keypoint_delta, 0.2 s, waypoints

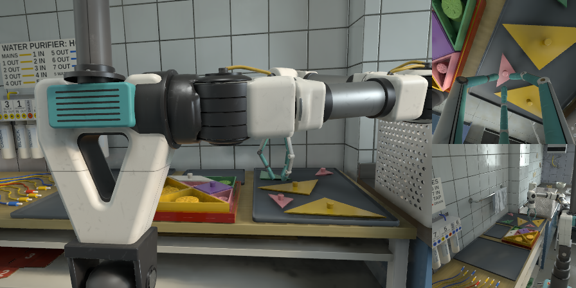R 192 231 811, -1 100 0, 98 1 -20, 28, tips 0 -21 200, 18 10 200, -17 10 199. Base. Camera 324, -1 15 99, 100 4 0

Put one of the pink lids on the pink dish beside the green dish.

R502530500507500498498500500t500500500i500500500m501500500 B500500500
